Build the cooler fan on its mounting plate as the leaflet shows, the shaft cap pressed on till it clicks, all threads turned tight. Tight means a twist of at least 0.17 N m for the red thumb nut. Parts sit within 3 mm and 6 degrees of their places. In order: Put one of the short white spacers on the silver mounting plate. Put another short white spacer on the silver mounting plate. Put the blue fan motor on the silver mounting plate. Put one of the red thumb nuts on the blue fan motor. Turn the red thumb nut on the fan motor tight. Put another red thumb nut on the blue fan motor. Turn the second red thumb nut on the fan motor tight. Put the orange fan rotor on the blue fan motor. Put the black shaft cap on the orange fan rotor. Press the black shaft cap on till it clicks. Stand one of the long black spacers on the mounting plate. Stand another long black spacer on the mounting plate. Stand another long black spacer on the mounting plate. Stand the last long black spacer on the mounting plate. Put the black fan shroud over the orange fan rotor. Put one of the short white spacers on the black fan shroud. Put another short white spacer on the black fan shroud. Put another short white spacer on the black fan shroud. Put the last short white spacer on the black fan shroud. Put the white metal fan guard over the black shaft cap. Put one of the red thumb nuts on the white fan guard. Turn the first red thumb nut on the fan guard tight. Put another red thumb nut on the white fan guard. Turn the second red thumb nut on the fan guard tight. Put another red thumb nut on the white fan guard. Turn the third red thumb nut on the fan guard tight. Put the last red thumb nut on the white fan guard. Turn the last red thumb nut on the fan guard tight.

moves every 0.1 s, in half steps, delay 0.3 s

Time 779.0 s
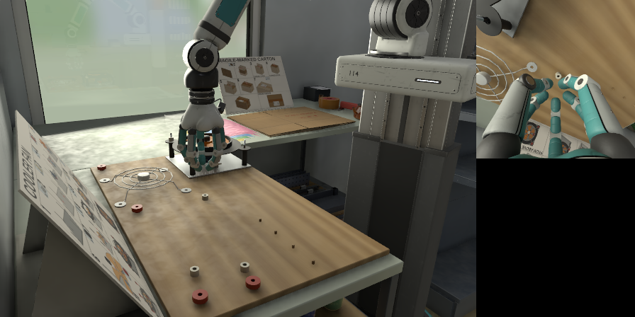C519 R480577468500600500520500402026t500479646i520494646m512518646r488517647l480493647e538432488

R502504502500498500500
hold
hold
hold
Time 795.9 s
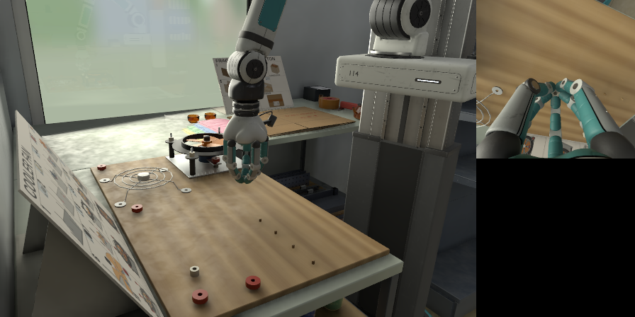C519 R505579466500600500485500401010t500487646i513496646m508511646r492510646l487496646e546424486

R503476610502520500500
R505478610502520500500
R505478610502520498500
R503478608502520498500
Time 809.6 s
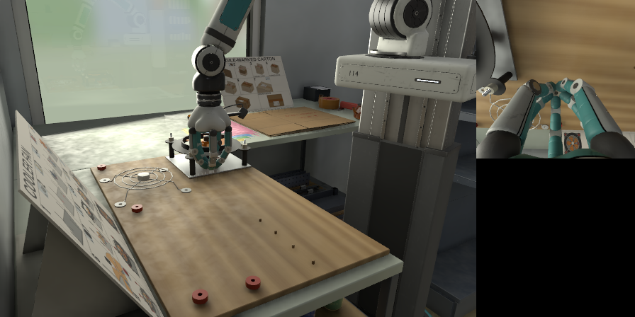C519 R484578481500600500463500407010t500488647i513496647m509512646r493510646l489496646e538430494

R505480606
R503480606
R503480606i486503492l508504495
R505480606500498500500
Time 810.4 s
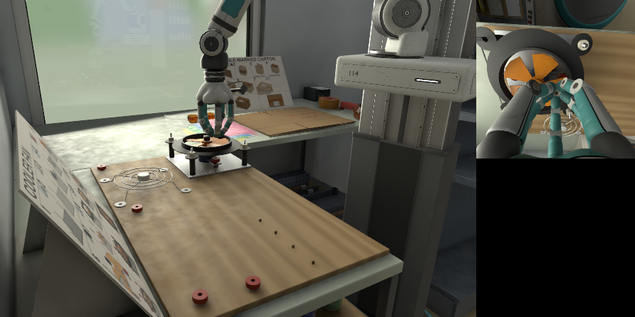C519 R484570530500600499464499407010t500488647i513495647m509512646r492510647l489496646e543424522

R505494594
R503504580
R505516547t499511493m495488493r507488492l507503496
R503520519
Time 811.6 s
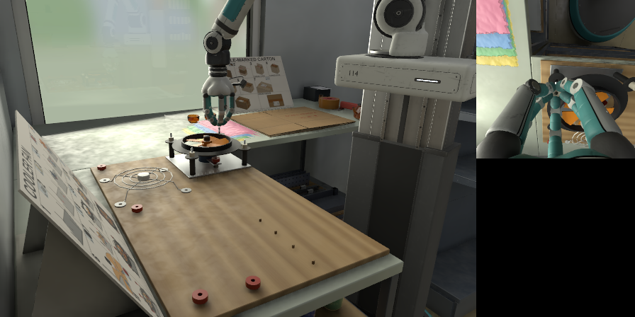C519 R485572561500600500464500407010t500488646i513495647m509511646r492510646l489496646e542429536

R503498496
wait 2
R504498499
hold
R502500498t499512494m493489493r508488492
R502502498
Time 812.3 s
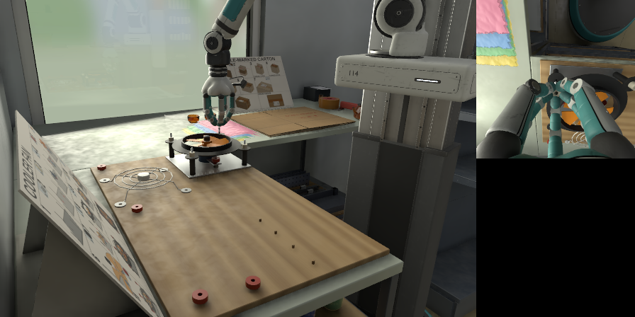C519 R485572561500600500464500407010t500488646i513495647m509511646r492510646l489496646e542429536

R502506498
R502508498t499512493m494489493
R502510500
hold
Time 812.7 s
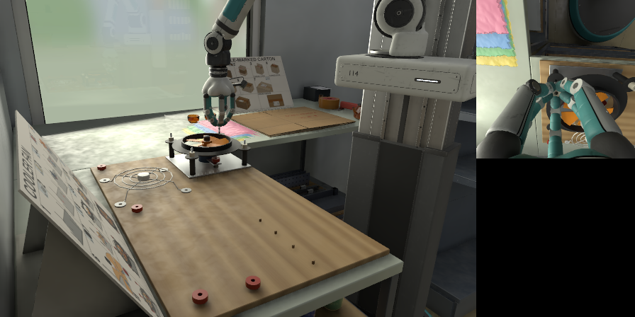C519 R485573561500600500464500407010t500488647i513495647m509512646r492510647l489496646e542430536

hold
hold
hold
R503504496
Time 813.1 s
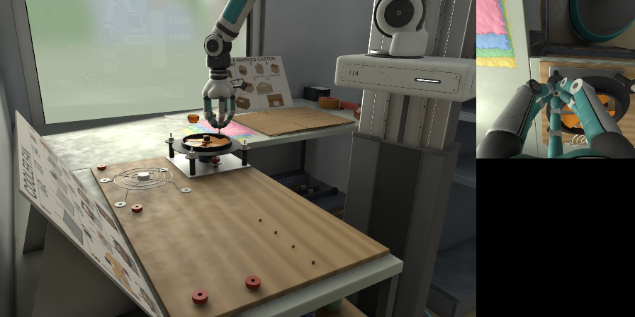C519 R485574561500600500464500407010t500488647i513495646m509512646r492510647l489496646e541431537

R502512498
R502518498
R502520498
R502516498
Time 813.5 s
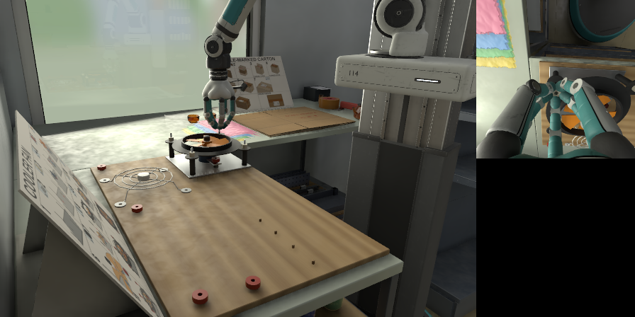C519 R485576561500600500464500407010t500488647i513495646m509512646r492510647l489496646e541431537

R502510498t499509495i490503495m496491495r506491494l506503497
Rt500503498i496501498m499497498r502497498l502501499
Rt500499500i501500500m500501500r500501500l499500500
hold
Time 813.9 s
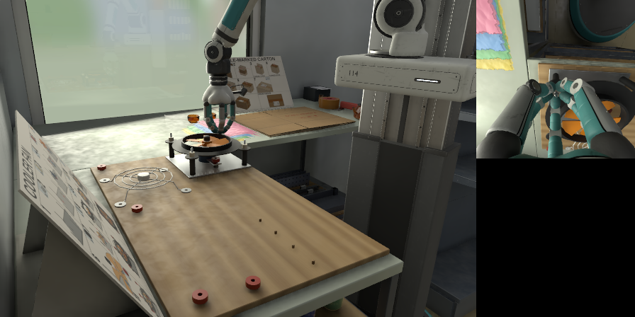C519 R485579561500600500464500407010t500488647i513495647m509512646r492510647l489496646e539433538

Rm500501500r500501500
Rt500499500i501500500m501501500r499501500l499500500
Rt500497499i503499499m502502499r498502499l497499499
Rt500492499i507498499m504505499r496505499l493498499
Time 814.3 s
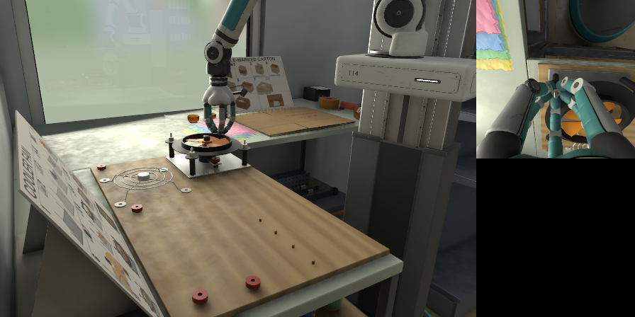C519 R485579561500600500464500407014t500486647i515495647m509513647r491512647l487495647e539434538

Ri505498500m503504500r497505500l494498500
Rt500496500i503499501
Rm500500501
Rt500501500
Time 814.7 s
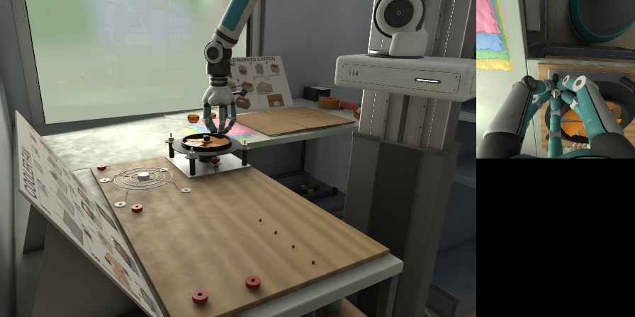C519 R485579561500600500464500407022t500480646i519494646m511516645r489514646l483494646e539434538

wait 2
R502488498
R501474496t500498500i502500499m501502500r499502500l497500500
R496454489t500494500i505499499m503505500r497505500l494499500
R488444476t500492500i507498500m505506500r495506500l492498500
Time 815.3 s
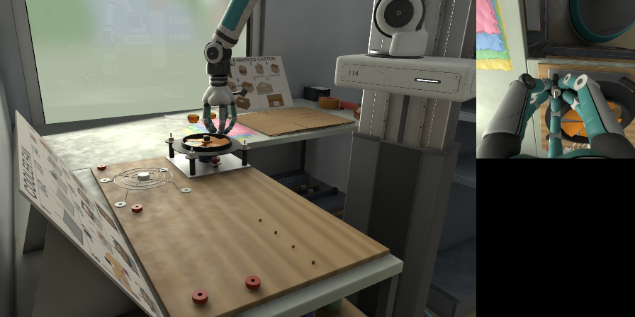C519 R485579561500600500464500407026t500479646i520493647m512517647r488517646l481493646e539434538

R469452451m504505500
R453470426
R445488412500502500500
R446500408
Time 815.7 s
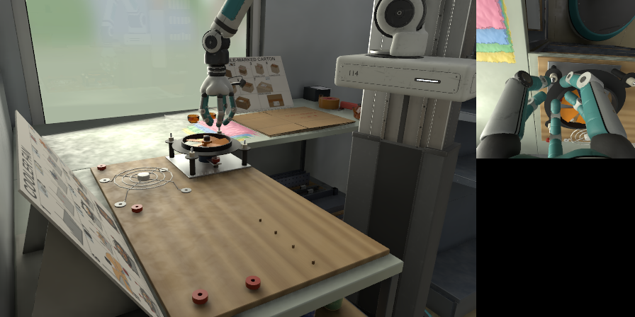C519 R483570557500600500464500407037t500472646i525492646m515521646r485521646l475492646e542429535

R445504410
R445504410
R445504410500502502500
R445504410
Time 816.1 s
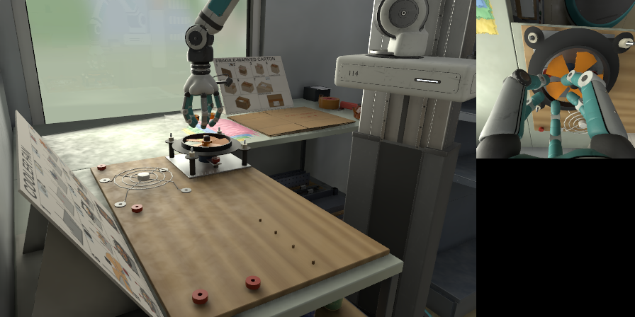C519 R470568536500600500463500407042t500471646i527491647m517523647r483523647l472491646e537430523

R445504412
R447504413498502500500
R447504411
R445504410
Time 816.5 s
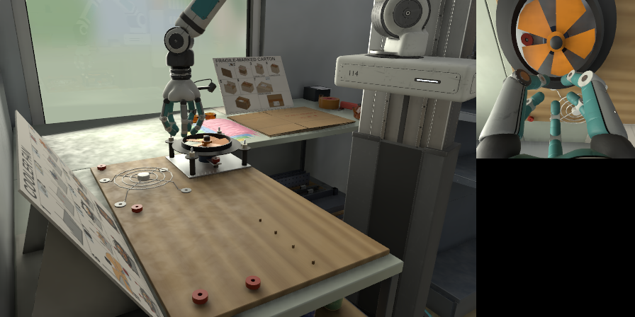C519 R458570517500600501462501407042t500471646i527491647m517523647r483523647l472491646e531436513

R445504412500502502500
R448506417
R458510431
R470514449
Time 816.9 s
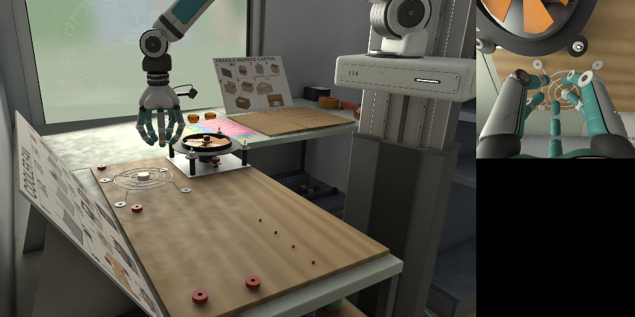C519 R447571500501600500461500408042t500471646i527491647m517523647r483523647l472491646e527443506

R486514473
R497514491
R502508500
hold
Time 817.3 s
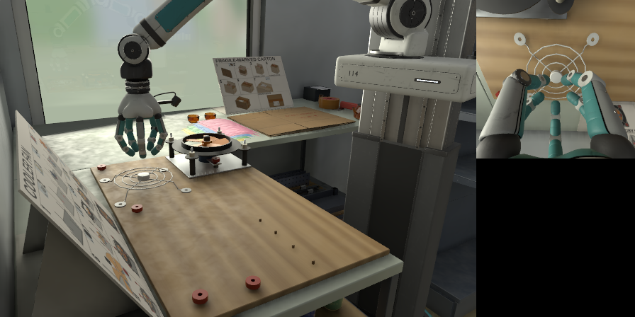C519 R439574486500600500460500408042t500471646i527491647m517523647r483523647l472491646e522454498

R502500500
hold
hold
hold
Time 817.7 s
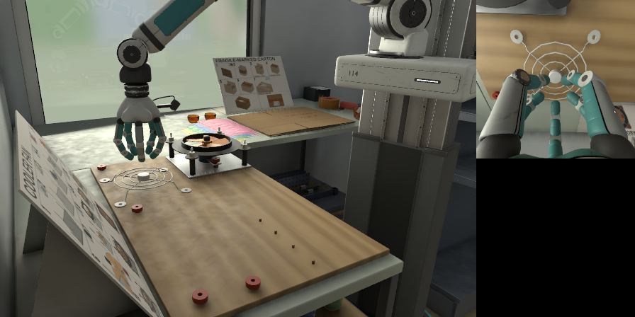C519 R438576486500600500460500408042t500471646i527491647m517523647r483523647l472491646e522455498

hold
hold
R504496503
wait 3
R502508500
R502520500
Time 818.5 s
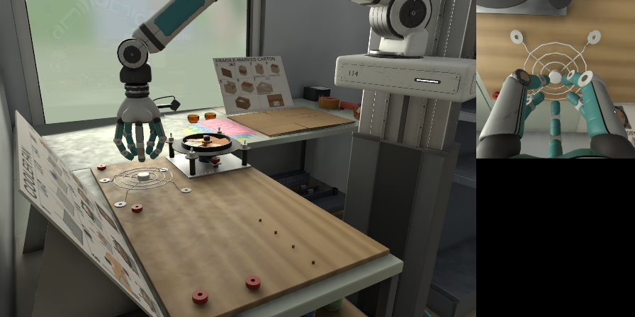C519 R439576486500600500460500408042t500471646i527491647m517523647r483523647l472491646e522455498

R504536503
R502548502
R502544500
R502534500
R502522500
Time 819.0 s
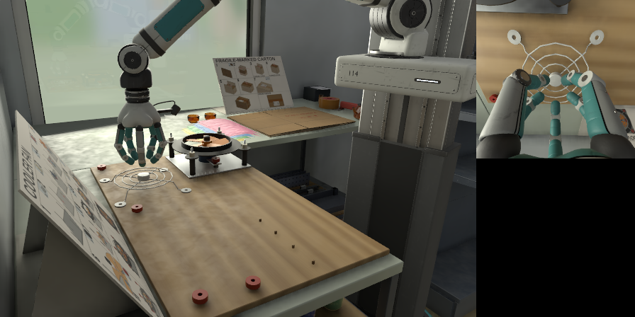C519 R439582487500600500460500408042t500471646i527491647m517523647r483523647l472491646e520460498

R502516500
R504508501
R504502501
Rt500501500i499501500m499499500r501499500l501500500
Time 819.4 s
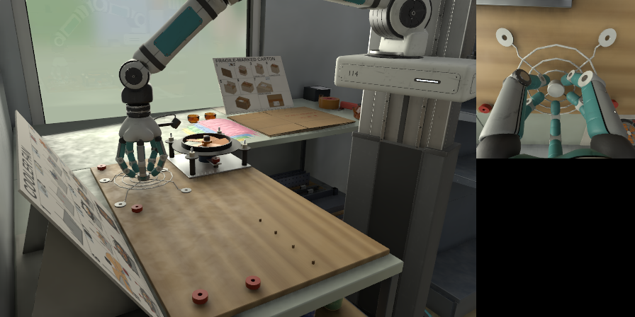C519 R438589487500600500460500408042t500471646i527491647m517523647r483523647l472491646e519464498

Rt500505500i495502500m497496500r503496500l504501500
Rt500508500i492503500m495493500r505493500l508502500
Rt500510500i495502500m497496500r503496500l510503500
Rt500504500i495502500m497496500r503496500l504501500
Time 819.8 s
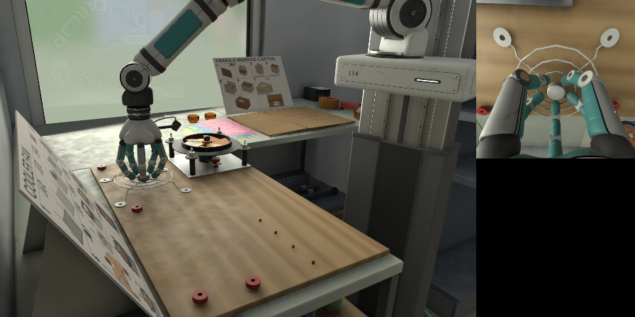C519 R439590487500600500460500408041t500471646i527491646m517523647r483523647l473491646e519464498

Rt500504501i496502500m500500499r501500500l504502500
Rt500503498i493503497m495493496r505493496l505502497
Rt500508495i487506492m491488492r509488492l512504493
Rt500511493i483507489m488483490r512484489l517505490
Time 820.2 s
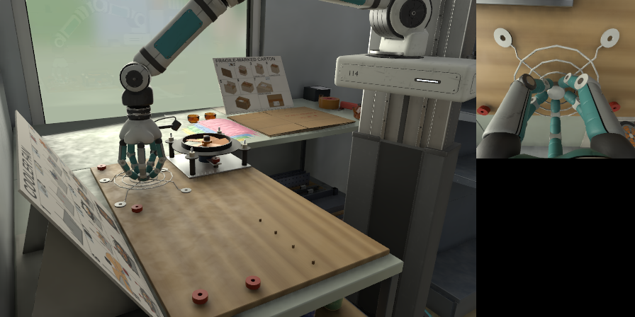C519 R439589487500600500461500408029t500480647i520492647m514519647r486518647l480493647e519464498

Rm489485490
hold
Ri485507491m489486491l515506491
hold
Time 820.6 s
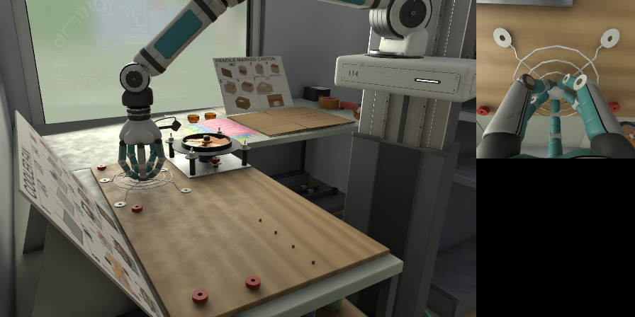C519 R438590487500600500461500408025t500481645i518493646m513517646r487517646l481493646e519464498

R502496500
R502486500
R502470500
R502442500
R506418503
R516406515
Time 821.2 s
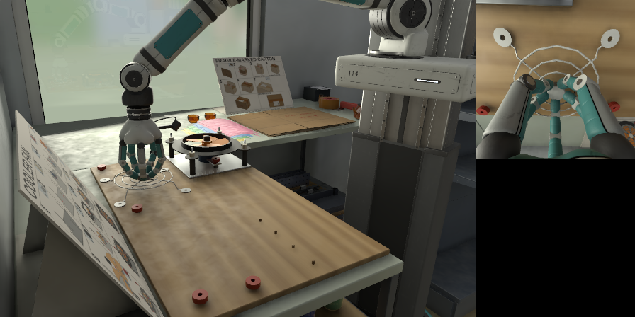C519 R438588487500600500460500408025t500481645i519493646m513517646r487517646l481494646e519462498

R529408531
R544426552
R558450568500502498500
R569474576
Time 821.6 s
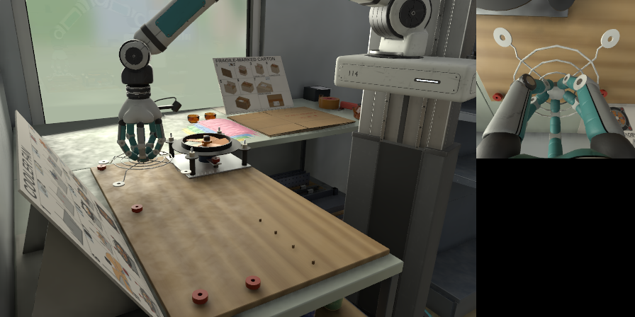C519 R440572489500600500461500408025t500481645i519493646m513517646r487517646l481494646e525448500

R570488580
R572496580500500500500
R572496580
R572496580
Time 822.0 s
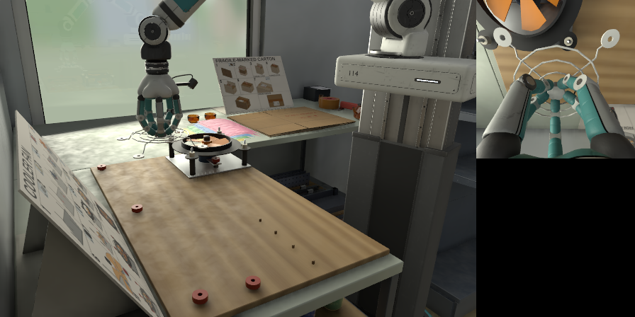C519 R453563503500600500460500408025t500481645i519493646m513517646r487517646l481494646e533434508

R570496580
R565498573
R555502561500502500500
R536510540
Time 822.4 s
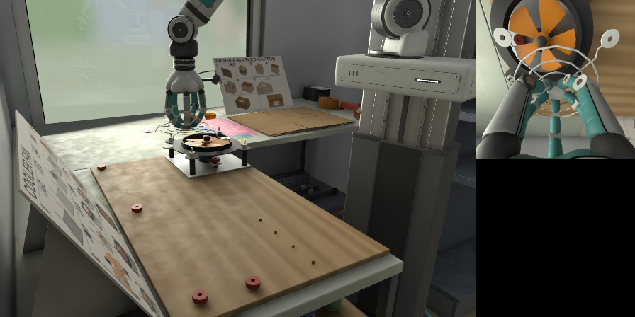C519 R467562521500600500460499408025t500481645i519493646m513517646r487517646l481494646e540426516

R517514519
R507514505502500498500
R504510501r513486490
R502506500
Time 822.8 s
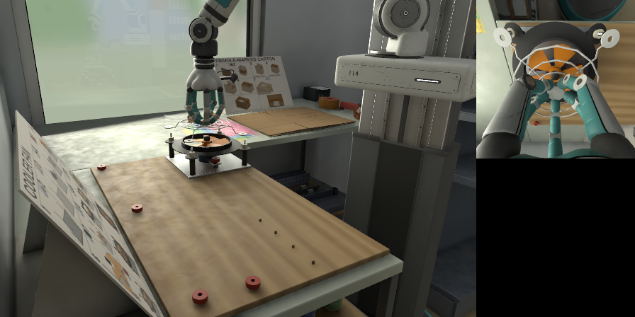C519 R477564532499600499459499409025t500481645i519493646m513517646r487517646l481494646e543424521

hold
hold
R502498498
hold
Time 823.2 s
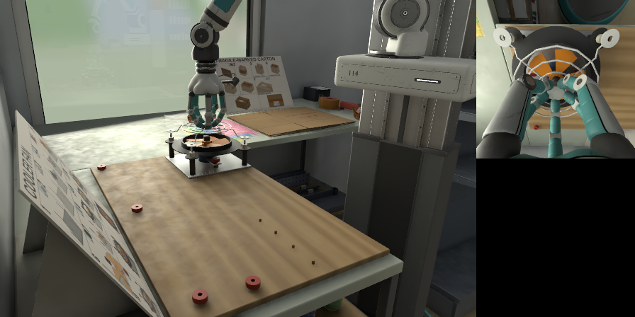C519 R477566533500600500459500409025t500481645i519493646m513517646r487517646l481494646e541425521

hold
R502500500
R502502500
R502504500
R502504500
R502506500
R504506499
